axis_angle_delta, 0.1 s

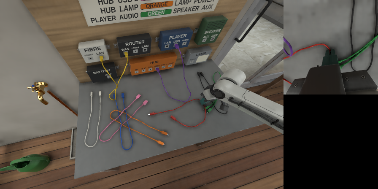R 741 -251 18, 10 0 -99, 1 -100 0, 3. Base. Head -14 57. Camera 510 178 601, 53 -13 -84, -24 -97 0

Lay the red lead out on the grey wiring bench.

position: 0.0 0.0 0.0; gripper: 1.8
base: 0.0 0.0 0.0
